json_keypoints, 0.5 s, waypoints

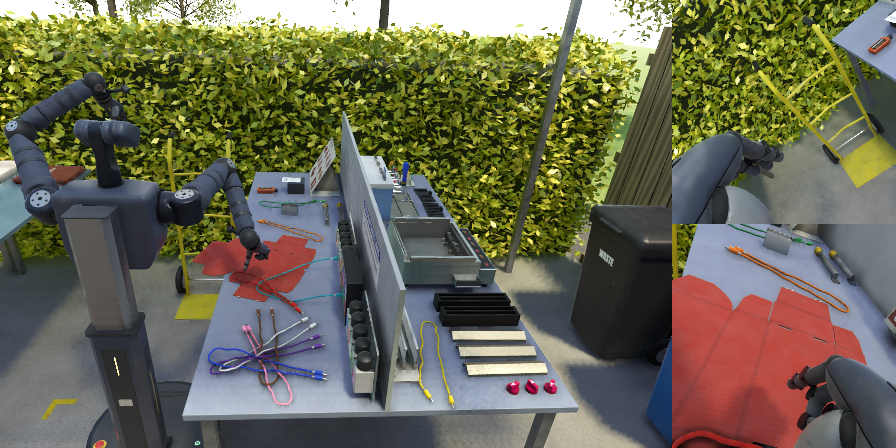R 309 -409 78, 13 22 -97, 87 -50 0, 71, tips 15 -11 123, 16 105 124, 6 44 77, -10 41 66, -21 39 59. L 530 143 589, 0 0 -100, -100 0 0, 96, tips 15 12 123, 21 -106 124, 4 -106 125, -13 -107 122, -28 -104 102. Base. Camera -1310 -635 1081, 89 -7 -45, -5 -100 4
{"right": {"points": [293.5, -435.0, 194.2, 270.1, -386.1, 78.0, 348.6, -431.4, 78.4], "thumb": [14.7, -11.5, 123.2], "index": [15.9, 104.5, 124.2], "middle": [6.1, 43.8, 77.4], "ring": [-9.6, 40.6, 65.7], "little": [-21.1, 38.7, 59.3]}, "left": {"points": [529.7, 142.8, 709.2, 471.6, 142.8, 589.3, 587.6, 142.8, 589.2], "thumb": [15.1, 12.0, 123.1], "index": [21.1, -105.6, 124.2], "middle": [4.0, -106.2, 125.3], "ring": [-12.5, -106.9, 121.5], "little": [-28.1, -104.4, 102.2]}, "base": [0.0, 0.0, 0.000]}

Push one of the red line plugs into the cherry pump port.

{"right": {"points": [297.3, -446.3, 226.0, 282.0, -402.0, 109.8, 344.2, -437.9, 110.1], "thumb": [14.8, 3.2, 124.4], "index": [15.3, 91.4, 125.4], "middle": [5.9, 43.0, 75.0], "ring": [-9.7, 40.2, 65.0], "little": [-20.9, 38.7, 59.3]}, "left": {"points": [529.5, 142.8, 709.3, 471.5, 142.7, 589.3, 587.5, 142.7, 589.3]}, "base": [0.1, 0.0, 0.000]}
